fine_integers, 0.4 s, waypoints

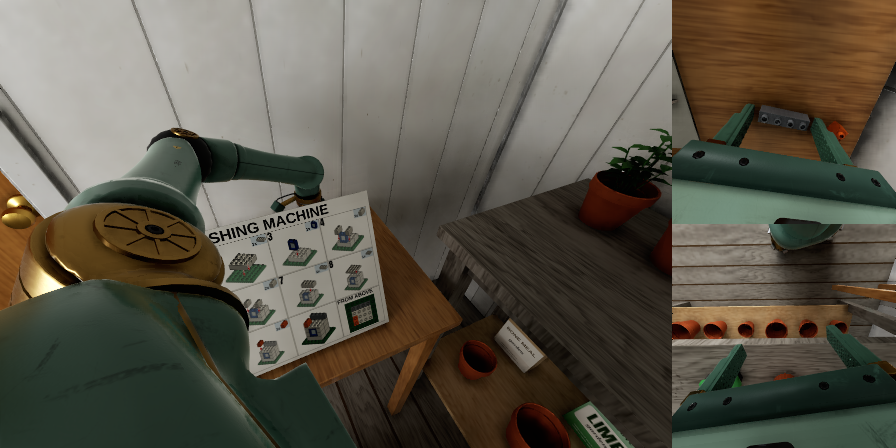R 430 -227 1017, 0 0 -100, 0 100 0, 110. L 405 590 780, 1 0 -100, 35 94 0, 78. Base. Head 55 42. Camera 127 69 1348, 43 61 -67, 82 -57 0
43025,-22711,101705,1,-31407,1,11000,40535,58998,78031,5645,30839,40,7779,0,0,0,9588,7319

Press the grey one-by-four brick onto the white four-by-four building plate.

43012,-22722,101696,1,-31409,0,11000,40516,59047,78023,5701,30830,39,2447,17,-7,0,9579,7319
